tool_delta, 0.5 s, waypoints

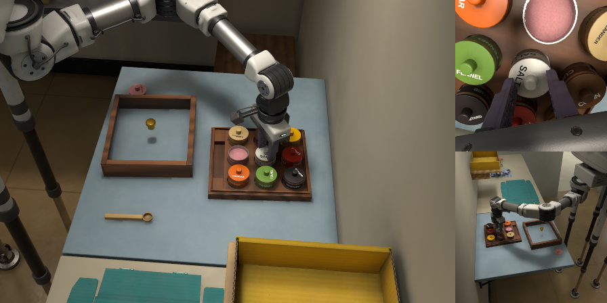R 119 963 851, 0 100 0, -46 0 89, 36. Base. Camera 1026, 2 75 66, 100 -2 0

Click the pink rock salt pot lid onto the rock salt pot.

R518545471
